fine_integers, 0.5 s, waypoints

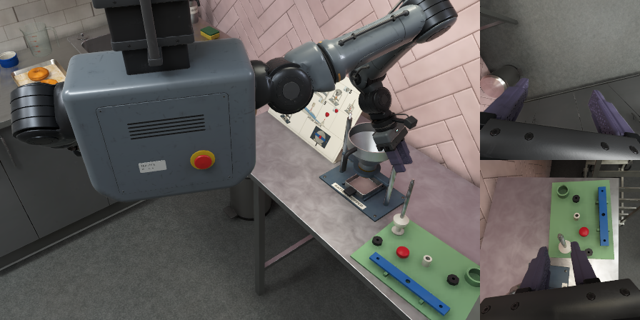R 138 -632 277, -43 -37 -82, -65 76 0, 34. L 636 204 232, 0 0 -100, 0 100 0, 94. Base. Camera -749 -36 1159, 75 -10 -66, -17 -99 -3
13845,-63151,27710,8903,-24010,2832,3400,63583,20447,23213,-1,31414,0,9400,0,0,0

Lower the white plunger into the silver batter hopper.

10695,-65647,21880,8904,-23934,2787,3400,63577,20472,23202,0,31414,-1,9400,10,7,0
